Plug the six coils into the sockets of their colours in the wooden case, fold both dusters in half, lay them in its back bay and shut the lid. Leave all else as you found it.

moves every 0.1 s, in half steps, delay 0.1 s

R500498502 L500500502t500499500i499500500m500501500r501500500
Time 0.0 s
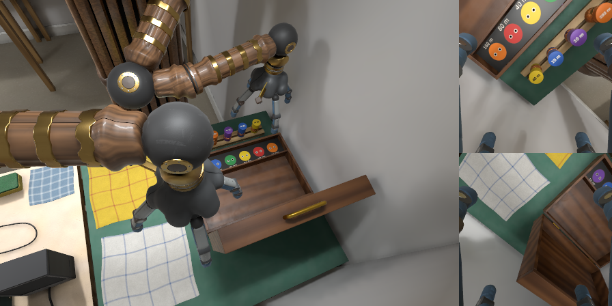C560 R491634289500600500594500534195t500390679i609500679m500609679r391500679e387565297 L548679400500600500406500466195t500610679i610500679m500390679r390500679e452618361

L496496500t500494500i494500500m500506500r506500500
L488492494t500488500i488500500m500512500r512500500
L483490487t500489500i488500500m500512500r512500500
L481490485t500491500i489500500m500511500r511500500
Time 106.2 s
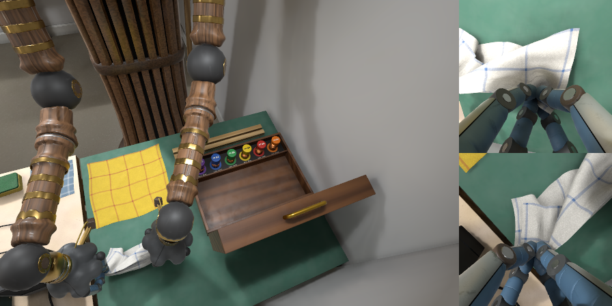C560 R426707265514599505550497414000t500493680i508503683m494512679r487501679e402632366 L469711278480597490538517591000t500513680i512502682m500495682r487498681e497622387

hold
hold
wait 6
R500488504498492500500 L502488506
R500478504496484500500 L502476508498500498500
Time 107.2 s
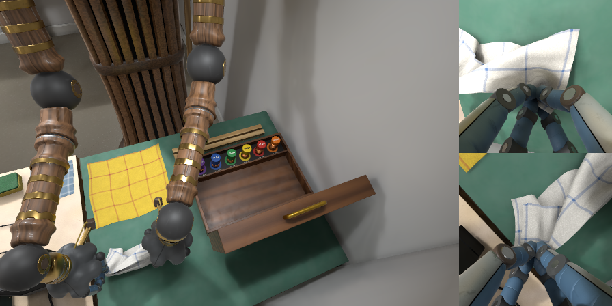C560 R426707265514599505551497414000t500493680i508503683m494512679r487501679e402632366 L469711278480597490538517591000t500513680i512502682m500495682r487498681e497622387

R498474506494480500500 L502470510498502496500
R498472506494478500500 L500468510500502496500
R498472504494476500500 L500466510500500496500
R498472502494476500500 L502468508500500496500
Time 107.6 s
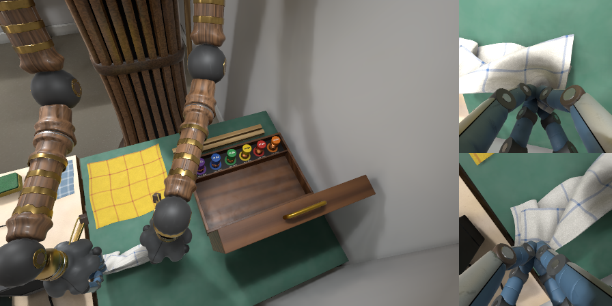C560 R425702266513599503562494422000t500493680i508503683m494512679r487501679e401633367 L469705280482598490539517591000t500513680i512502682m500495682r487498681e497624390

R496472504494478498500 L502468510500500496500
R496472506496478498500 L502468510500502496500
R496474506496478500500 L502468510498502496500
R498472504494478500500 L502466508
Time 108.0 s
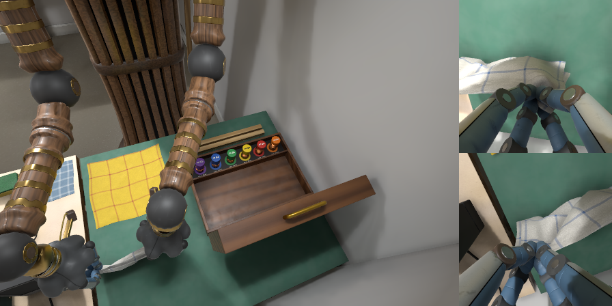C560 R424696266514599501575490434000t500493680i508503683m494512679r487501679e399633369 L469699281485598489540516590000t500513680i512502682m500495682r487498681e497625392

R498472504494478500500 L500468510500500496500
R498472506494478500500 L501468512500500496500
R498472510494478500500 L501466516498500496500
R497470520492478500500 L501466524498500494500
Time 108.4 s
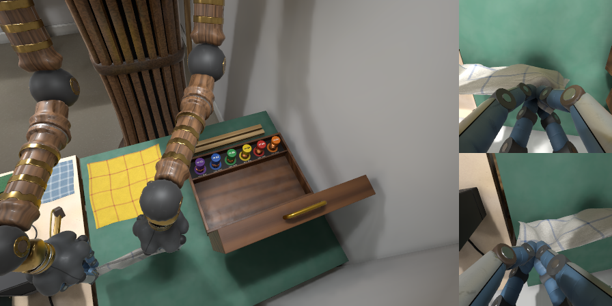C560 R423690267514599499586487450000t500493680i508503683m494512679r487501679e398634371 L469691283488599488541516590000t500513680i512502682m500495682r487498681e497627395

R498470548490484500500 L500468550496500492500
R501472576488492499500 L501470578492500492500
R502472598486498501500 L500472598490500492500
R504472606486502501500 L502474606490500490500
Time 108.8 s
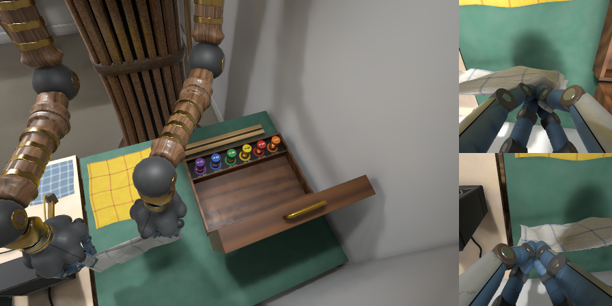C560 R423685275515599494590484459000t500493680i508503683m494512679r487501679e394638381 L469685292492599485542517589000t500513680i512502682m500495682r488498681e496632404

R505474608488502501500 L506476606492498490500
R514478605488500501500 L512478605492498490500
R524482603490500500500 L522482603492500492500
R536486602492500500500 L534486601494500492500
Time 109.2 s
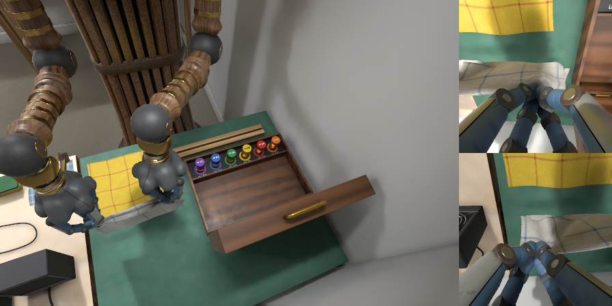C560 R424679298514598483590480461000t500493680i508502683m494512679r487501679e384642405 L469679315499597477542521588000t500513680i512502682m500495682r488498681e495640428

R548488596494500500500 L548490596496498494500
R558490593496502500500 L558494591498498496500
R569494585 L567496585
R575498579 L575498579
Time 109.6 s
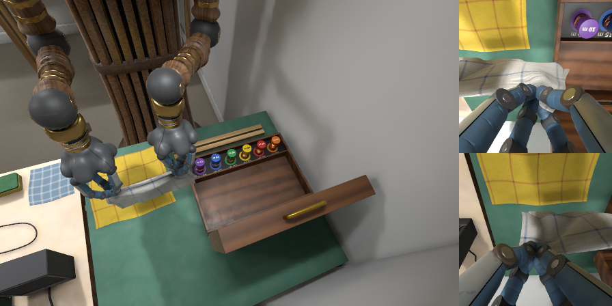C560 R435676321514596477589478461000t500493680i508503683m494512679r487501679e373641422 L480676338503596473543523587000t500513680i512502682m500495682r488498681e493642457

R577500575 L577500575
R577500575 L577500573
R577500573 L577500575
R577500573 L577500575
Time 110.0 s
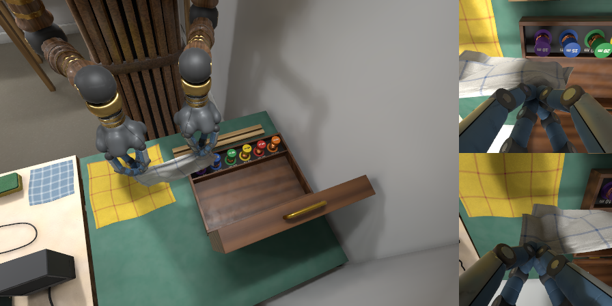C560 R451676338513596477589478461000t500493680i507503683m494512679r487500679e372640424 L497676354503596473543523587000t500513680i512502682m500495682r488498681e491639474

R577498575 L577500575500500498500
R577498575 L577500573
R577500573 L577500573
R577502573 L577502573
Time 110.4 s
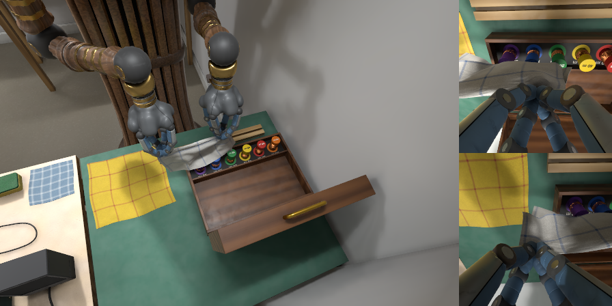C560 R468676354513596477589478461000t500493680i507503683m494512679r487500679e375641421 L514676371503596473543523587000t500513680i512502682m500495682r488498681e487635489

R577510571 L577510571
R577522567 L577522569
R576538561 L576538561
R572550549 L570550551
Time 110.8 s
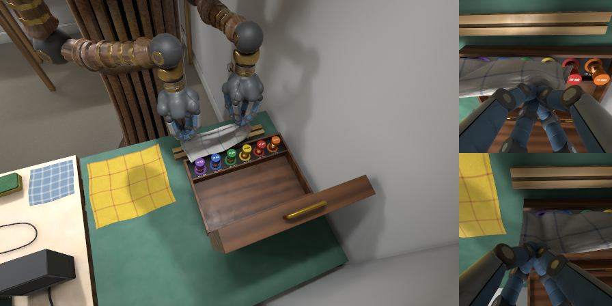C560 R483679368513596477589478461000t500493680i507503683m494512679r487500679e380642417 L529679385503596473543523587000t500513680i512502682m500495682r488498681e485632496

R563560525 L563560527
R554562498 L554562498
R539558466 L539556466
R526548441 L528546443
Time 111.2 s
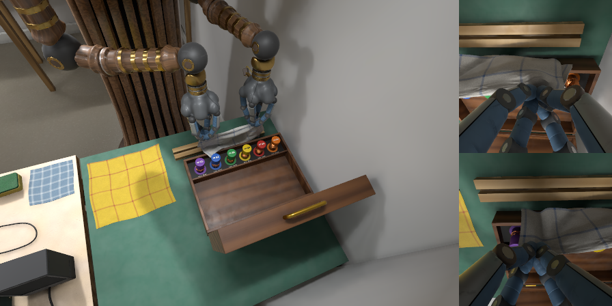C560 R498691374513596477590479461000t500493680i507503683m494512679r487500679e388642411 L543691391503596473543523587000t500513680i512502682m500495682r488498681e485632496

R521534427 L523532431
R523522421 L523520425
R525512419 L525510423
R525510421 L525508423
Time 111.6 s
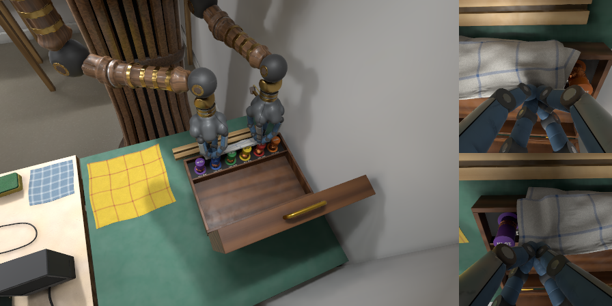C560 R504699360513597477590479461000t500493680i507503683m494512679r487500679e395641405 L550700376503596474543522587000t500513680i512502682m500495682r488498681e491637482

R521520427 L523520429
R519534431 L521534435
R516548441 L518548443
R516558449 L516556449
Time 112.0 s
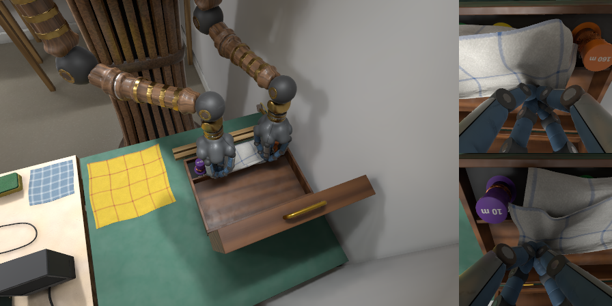C560 R510705343513597478590479461000t500493680i507503683m494512679r487500679e403639396 L556705360503597474543522588000t500513680i512502682m500495682r488498681e496641466

R516556449 L516556449
R516548445 L518546445
R519530435 L521528437
R521514431 L523514431
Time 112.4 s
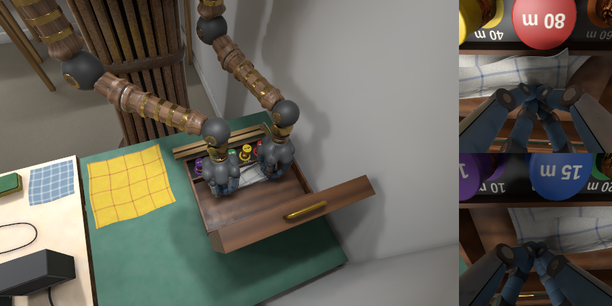C560 R516718330513597478590479461000t500493680i507503683m494512679r487500679e413636386 L561718346503596474543522587000t500513680i512502682m500495682r488498681e501642449

R518514443 L518514443
R512520462e531484477 L512520462
R503512482 L505512484
L500502498
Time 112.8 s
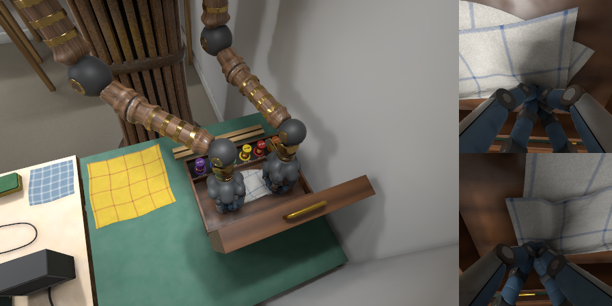C560 R520721319513597478589479461000t500493680i507503683m494512679r487500679e418633381 L565721336503597474543522588000t500513680i511502682m500495682r488498681e503641440

hold
R498500502
hold
Rt500533474i447497455m505457462r544500462
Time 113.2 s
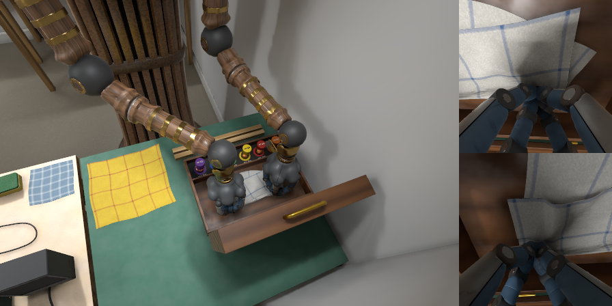C560 R520722318514596477589478461000t500493680i507503683m494512679r487500679e419632381 L565722335504596474543522587000t500513680i511502682m500495682r488498681e503641439

R498498502t500509491i471497478m504478482r523500481
R498496502t500487498i507497494m504507497r495500497
Rt500480501i523497498m504518501r484500500
R498488496t500477501i531498500m505522503r482501501
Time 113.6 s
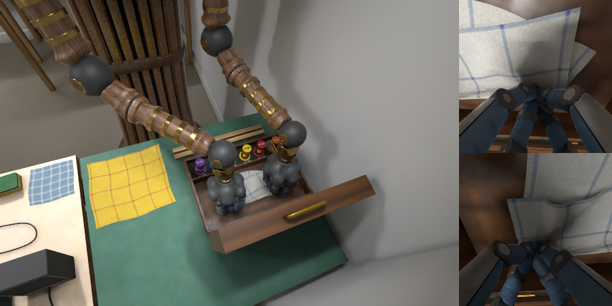C560 R520722318514596477589478461006t500487678i510501680m494512675r484499677e419632381 L565722335504596474543522587000t500513680i511502682m500495682r488498681e503641439

R502474488t500485501i522499500m505517504r486500503
R504460494500498498500t500494499i507500499m503506501r495500501
R501448512502498494500t500500499i498500499
R501452526506496488500t500502500i497500500m500498500
